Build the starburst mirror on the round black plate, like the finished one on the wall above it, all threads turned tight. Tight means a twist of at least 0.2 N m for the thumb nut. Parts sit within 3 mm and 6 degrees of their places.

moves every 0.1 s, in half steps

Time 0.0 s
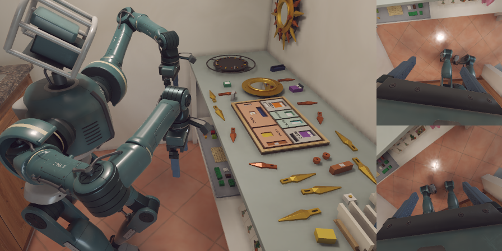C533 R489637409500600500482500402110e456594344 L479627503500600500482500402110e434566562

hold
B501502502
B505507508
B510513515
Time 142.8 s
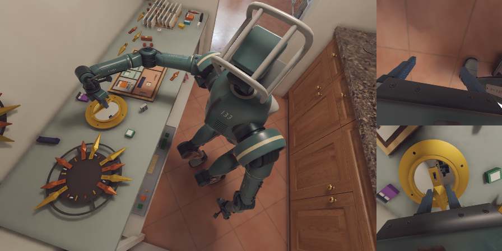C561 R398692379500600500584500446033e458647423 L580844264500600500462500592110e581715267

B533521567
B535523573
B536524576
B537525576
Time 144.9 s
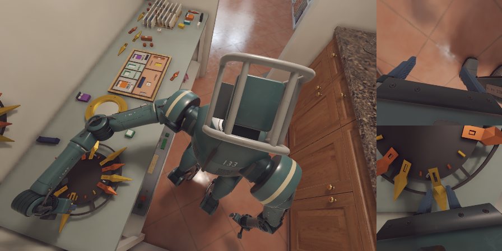C561 R390700260497600500600503492033e425650327 L607845244500600500423500563110e606715247

R498532501
R500514500
hold
R500500500
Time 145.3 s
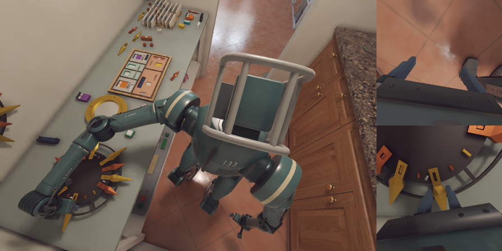C561 R390704260497600500600503492033e425652327 L607845244500600500423500563110e606714247

hold
hold
hold
hold
R501500502
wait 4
R498500501
R498502501
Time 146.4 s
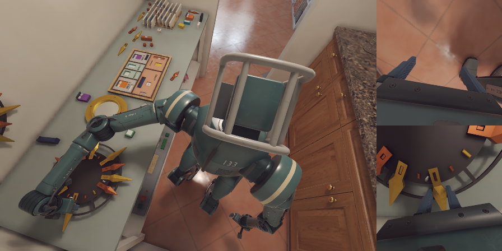C561 R390704261497600500600503492033e425652328 L607845244500600500423500563110e606714247

R499506498502500499500
R499508498
R500510500
R500508500
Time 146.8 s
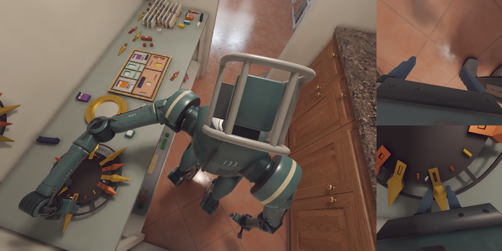C561 R390706260497600500600503492033e425652327 L607845244500600500423500563110e606714247

R498508501498500501510
hold
hold
hold
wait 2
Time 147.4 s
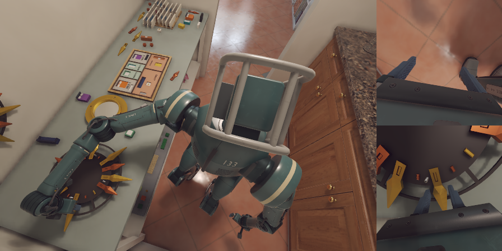C561 R390707261497600500600503492043e425653327 L607845244500600500423500563110e606714247

R500486500
R501470502
R499446507
R495436518502500499503
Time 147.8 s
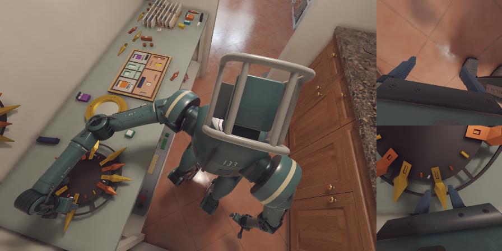C561 R389699261497600500600503492043e425650328 L607845244500600500423500563110e606714247

R484448547
R473470578
R465488603500502500500
R461496614
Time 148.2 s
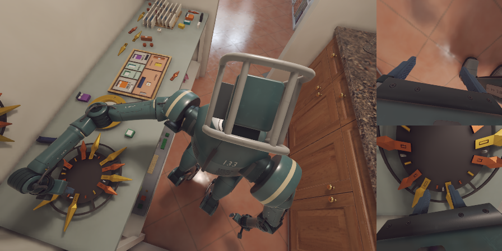C561 R384693278497600500600503491046e422647340 L607845244500600500423500563110e606715247

R459502619
R459502619501502497500
R459502619
R459500619
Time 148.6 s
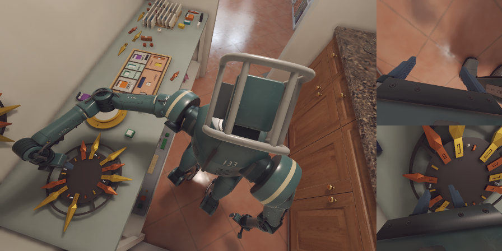C561 R375693304498600500600502490046e423648359 L607845244500600500423500563110e606715247

R459500619
R459500619500502500500
R459500619
R459500619502502499500
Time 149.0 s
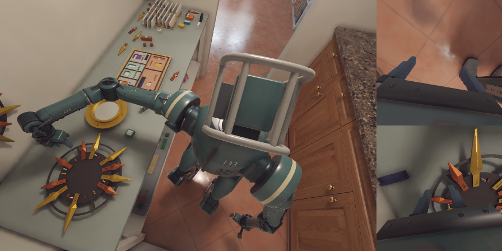C561 R367693329498600500599502489046e426647373 L607845244500600500423500563110e606715247

R459500619
R459500619501502497500
R458500617
R462500607500502500500
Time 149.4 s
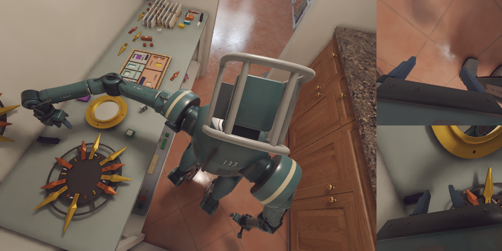C561 R359693353500600500599500488046e428646379 L607845244500600500423500563110e606715247

R472500580
R482500552
R489500525
R497500508
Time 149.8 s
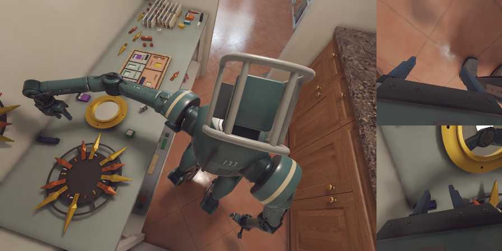C561 R355693363500600500599500488046e428646380 L607845244500600500423500563110e606714247

hold
hold
B499500500
B494497499
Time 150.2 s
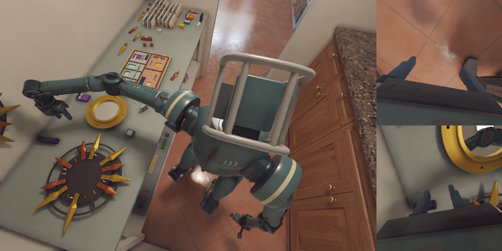C561 R356693363500600500599500488046e428646380 L607845244500600500423500563110e606714247

R500500500 B486493497
B475489495
B465485493
B456480491
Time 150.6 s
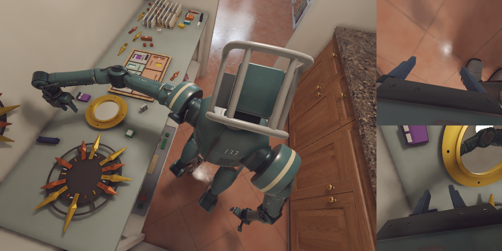C561 R360693378500600501599500486046e432646391 L609845255500600500424500565110e608714256

B449477490
B444474489
B440473488
B437472487
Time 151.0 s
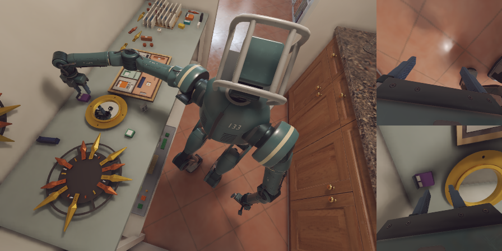C561 R369693410500600500599500483046e441646419 L614845278500600500426500567110e613714279

B437472487
B439473488
B442474489
B447476490
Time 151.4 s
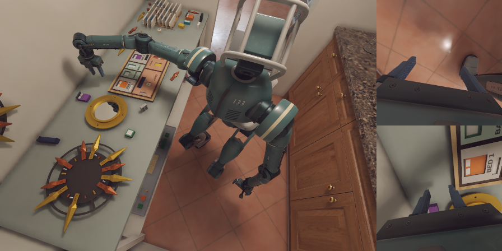C561 R380693443500600500598500479046e452646450 L620845303500600500428500570110e619715304

B454479491
B463483492
B472487494
B482492496
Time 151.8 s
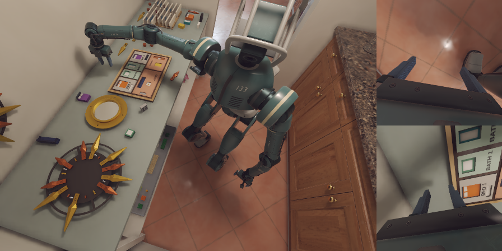C561 R386693463500600500597500477046e460646470 L624844317500600500430500571110e623715320

B491496498
B495497499
B491493498
B482487496
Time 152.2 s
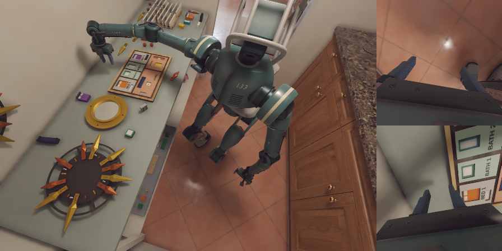C561 R388693467500600501597500477046e462646475 L624845321500600500430500572110e624714324

B473481494
B466476493
B461472491
B456468490
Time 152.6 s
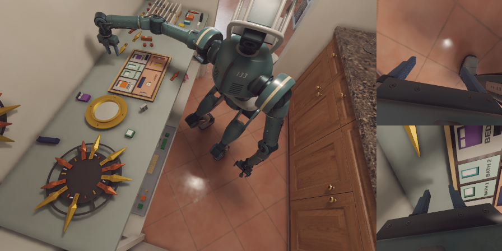C561 R392693489500600500597500475046e466646493 L626845337500600500432500573110e625714339

B452466489
B449464489
B448463489
B448463489
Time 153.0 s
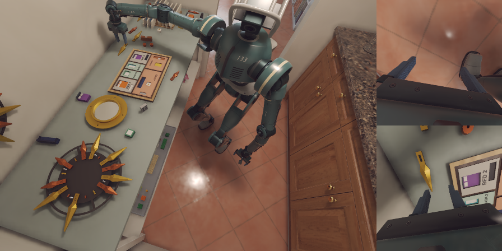C561 R400693521500600500596500472046e474646522 L628845362500600500434500575110e628714362

B449464488
B452466489
B456469490
B462473492
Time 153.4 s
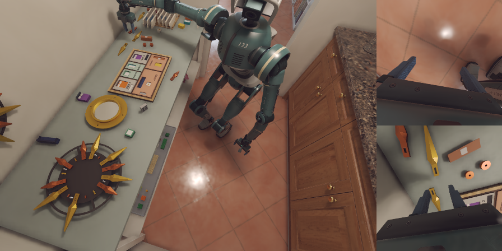C561 R409693551500600500595500469046e482646550 L632844384500600500437500577110e631715385

B468477493
B475481494
B482487495
B490493497
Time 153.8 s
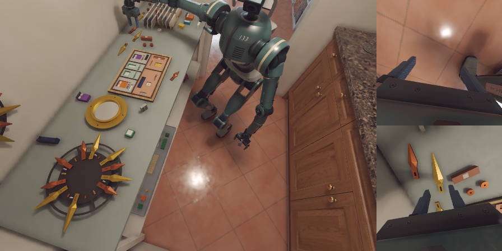C561 R413693565500600500594500467046e487646565 L633844395500600500438500578110e633715398

hold
hold
hold
hold
hold
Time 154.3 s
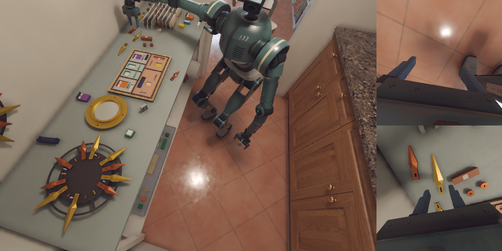C561 R413693565500600500594500467046e488646566 L633845395500600500438500578110e633715399

R497512499500500500495
R495526498
R495548498
R497566499
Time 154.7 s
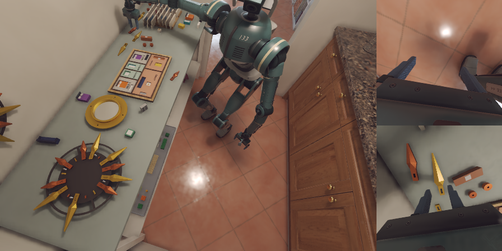C561 R412698565500600500594500467041e487647565 L633845395500600500438500578110e633714399

R500578500
R500576500
R500558500
R500536500
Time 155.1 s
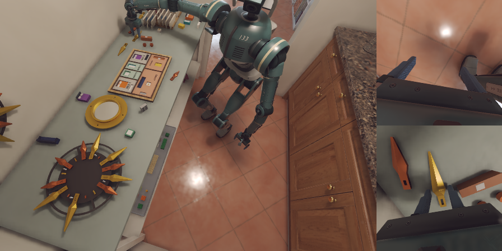C561 R412713565500600500594500467041e487651565 L633845395500600500438500578110e633714399

R500516500
hold
hold
R500500500500500500482
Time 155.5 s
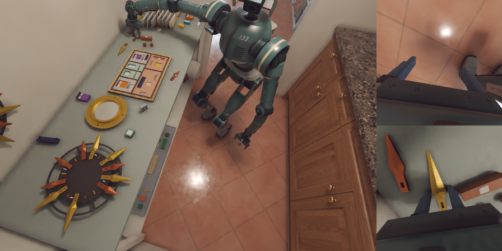C561 R412715565500600500594500467040e487652564 L633845395500600500438500578110e633714399

hold
hold
hold
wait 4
R497500499
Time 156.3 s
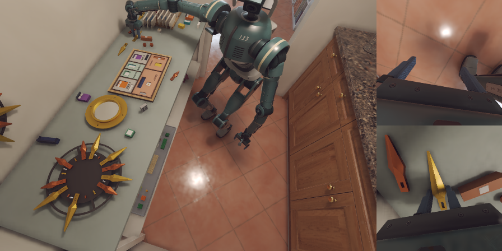C561 R412715565500600500594500467033e487652564 L633845395500600500438500578110e633714399

hold
hold
hold
R500486500
R500468500
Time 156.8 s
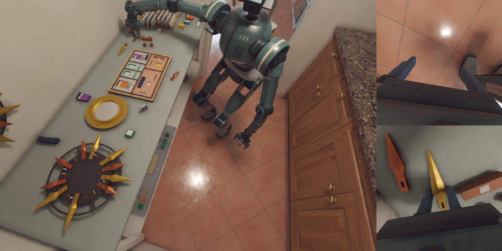C561 R412714565500600500594500467033e487652564 L633845395500600500438500578110e633715399

R500438500
R501416497
R500412491500496500500
R497424479500490500500
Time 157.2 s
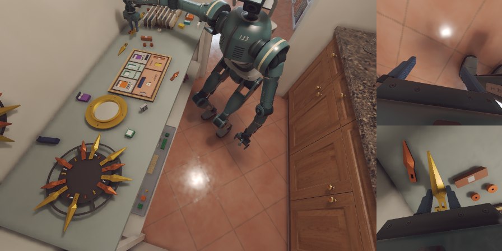C561 R412699564500600500595500468033e487648565 L633845395500600500438500578110e633714399

R494452448499476498500
R490478415499464498500
R488494389500452500500
R486498379500448500500
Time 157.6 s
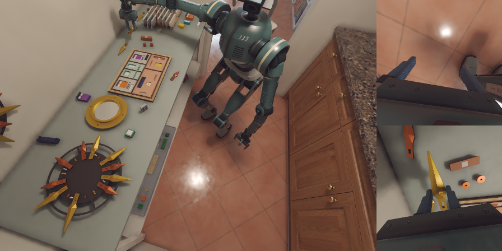C561 R410693549500600500600500491033e484647560 L633845395500600500438500578110e633714399

R488500379500448500500
R487500387500452500500
R491500416500464500500
R494500446498476501500
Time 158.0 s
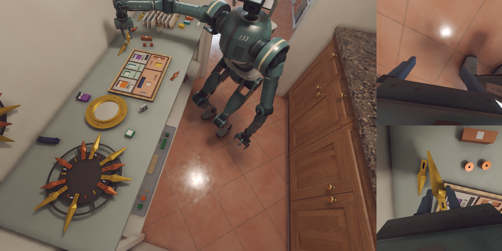C561 R407693526501600500597499525033e478647548 L633845395500600500438500578110e633714399

R498500475498488501500
hold
hold
R500500500
B501501500
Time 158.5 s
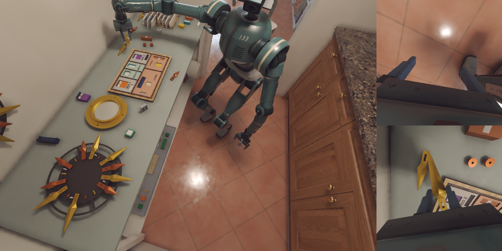C561 R407693523500600499595500530033e477647547 L633845395500600500438500578110e633714399

B505504503
B514509508
B524516513
R498500496502500499500 B533523518
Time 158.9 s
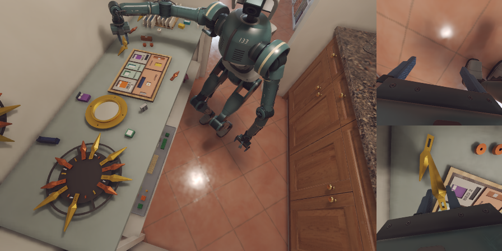C561 R404693510500600499595500532033e474647538 L633844388500600500436500577110e633715394

B540529522
B546533525
B550536527
B552537528
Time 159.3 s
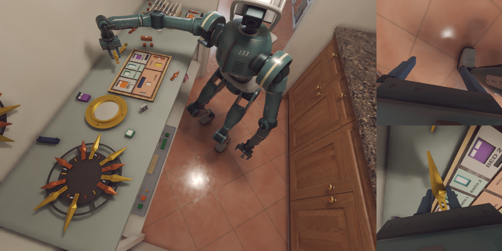C561 R396693472501600500592499539033e465647507 L634844368500600500430500572110e633715375

B551536528
B548534527
B543531524
B537527521
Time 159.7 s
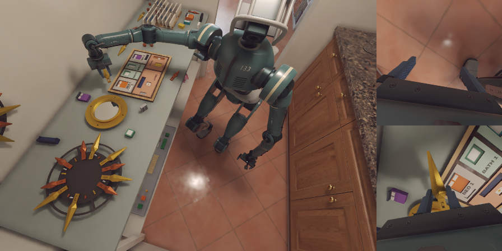C561 R391693434501600500589499546033e456647473 L636845348500600500425500566110e635714354

B530521516
B521514511
B511507506
B506503504
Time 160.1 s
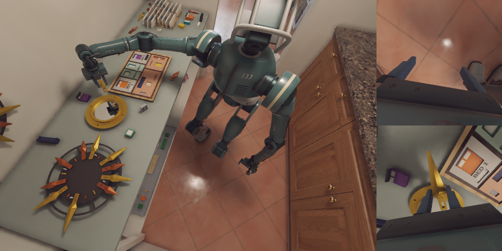C561 R389693419501600500587499549033e454647456 L637845340500600500423500564110e636714344

B512503506
B524507511
B537511517
B548514522
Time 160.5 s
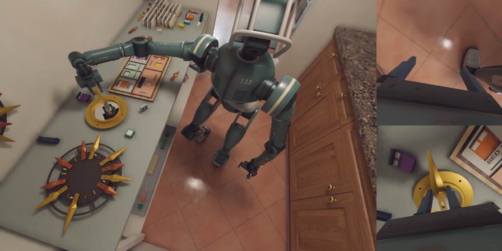C561 R385693401501600500586500552033e449647444 L635845332500600500421500561110e635715338

B556517526
B561519529
B563520530
B563519529
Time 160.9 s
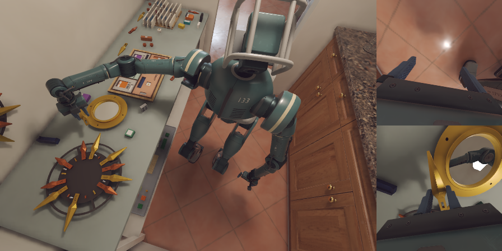C561 R377693360501600500581499559033e437647409 L632845312500600500416500554110e632714318

B560518528
B554516525
B545513522
R501498502 B535510517
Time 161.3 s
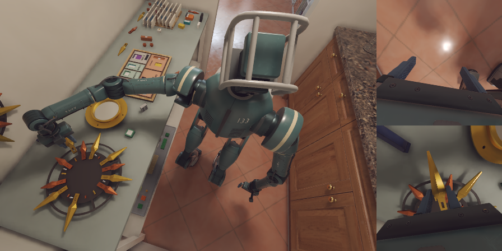C561 R373693325501600500577499564033e429647376 L631845295500600500412500548110e630714300

B524507511
B511503505
hold
hold
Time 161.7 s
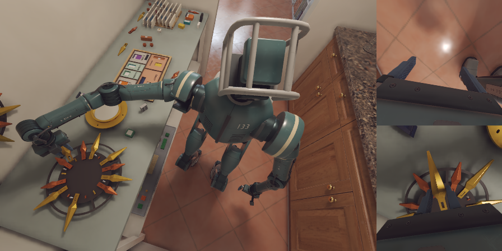C561 R372693318501600500576499565033e427647367 L631844292500600500412500547110e629714295

hold
hold
hold
hold
R495508504499500503500
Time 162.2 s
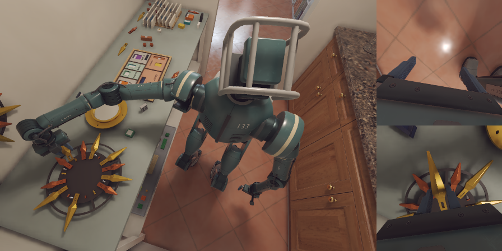C561 R372693318500600500576500565033e428647367 L631845292500600500412500547110e629714295

R492518508499502503500
R491538510499502503500
R492552508499502503500
R496550506
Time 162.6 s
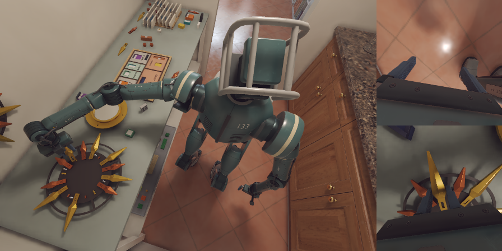C561 R371701320498600500577502564033e427650370 L631845292500600500412500547110e629715295

R499534503
R500516500
hold
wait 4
R501498502
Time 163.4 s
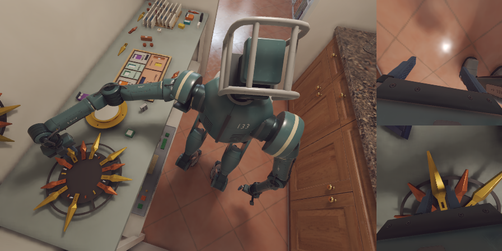C561 R371704320498600499577502564033e428651370 L631845292500600500412500547110e629714295

hold
hold
hold
R500500500498500501500
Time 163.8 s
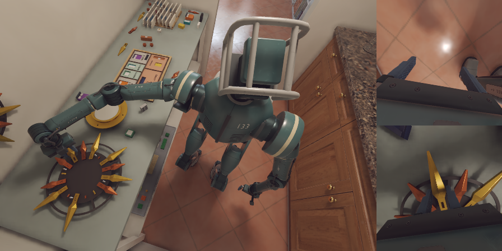C561 R371704320498600499577502564033e428651370 L631845292500600500412500547110e629714295

hold
R499504498
R501506497
R501510497
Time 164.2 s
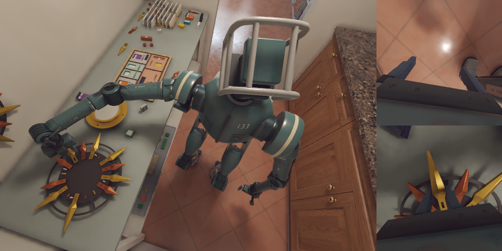C561 R371705320498600498577503564033e428652371 L631845292500600500412500547110e629714295

R500510500
R500510500
R500506500500500500510
hold
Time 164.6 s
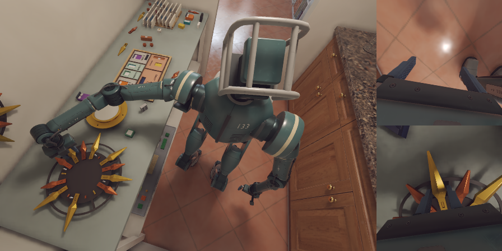C561 R371707320498600498577503564040e428652371 L631845292500600500412500547110e629714295

hold
R500502500
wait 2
R500488500
R501470502
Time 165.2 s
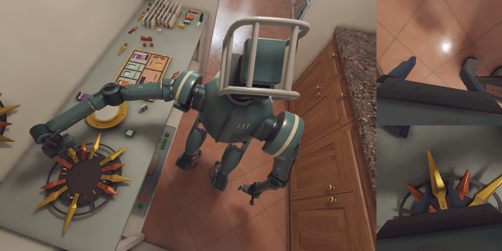C561 R371705320498600499577502564043e428652370 L631845292500600500412500547110e629715295

R499446507498502501500
R497434519500506500505
R498446549499516498500
R495470581499524498500
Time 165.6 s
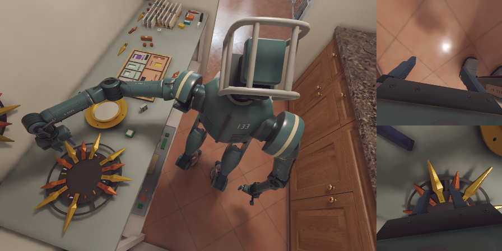C561 R370694327498600498581503558048e427648375 L631845292500600500412500547110e629714295

R491490609499532498500
R491498618499536498500
R492500624499536498500
R491500627501536497500
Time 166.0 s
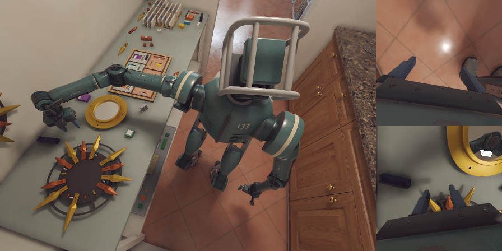C561 R369693352498600498593502536048e430647393 L631845292500600500412500547110e629715295

R491500627501538497500
R492502624501538497500
R490502625500536500500
R490500625500536500500
